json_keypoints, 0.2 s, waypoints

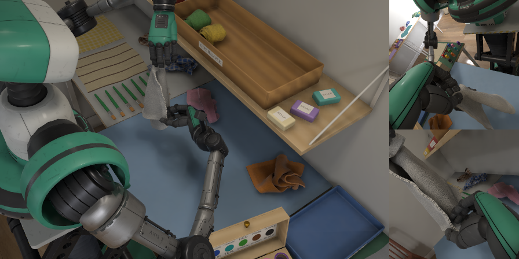R 363 65 242, -60 74 -30, 77 63 0, 17, tips 15 32 124, 21 63 125, 4 64 125, -13 62 121, -27 64 109. L 379 112 424, 0 1 -100, 62 79 0, 1, tips 19 -42 123, 21 -59 125, 4 -58 124, -12 -54 122, -27 -56 109. Base. Camera -26 -653 1092, 38 55 -75, 83 -56 1
{"right": {"points": [435.4, -24.1, 277.1, 348.8, 53.2, 241.5, 377.3, 76.4, 241.7], "thumb": [14.8, 31.6, 123.9], "index": [20.8, 62.9, 125.2], "middle": [4.2, 63.8, 124.9], "ring": [-12.7, 62.4, 121.3], "little": [-27.3, 64.3, 109.3]}, "left": {"points": [379.3, 111.2, 544.4, 385.6, 120.2, 424.4, 372.7, 103.6, 424.4], "thumb": [19.5, -42.3, 122.6], "index": [20.7, -59.3, 125.2], "middle": [4.0, -57.6, 123.9], "ring": [-12.3, -54.1, 122.0], "little": [-27.5, -56.3, 109.5]}, "base": [0.0, 0.0, 0.000]}

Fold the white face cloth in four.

{"right": {"points": [431.3, -21.5, 276.6, 345.4, 56.6, 241.2, 372.8, 78.7, 241.3], "thumb": [15.8, 33.6, 123.9], "index": [20.8, 61.9, 125.1], "middle": [4.2, 63.2, 124.9], "ring": [-12.7, 58.4, 121.3], "little": [-27.3, 60.3, 109.3]}, "left": {"points": [379.2, 111.1, 544.1, 385.2, 119.8, 424.1, 372.9, 104.0, 424.0], "thumb": [16.8, -52.8, 118.5], "index": [20.9, -50.2, 122.1], "middle": [4.2, -55.4, 122.9], "ring": [-12.3, -54.0, 122.0], "little": [-27.4, -57.1, 109.5]}}
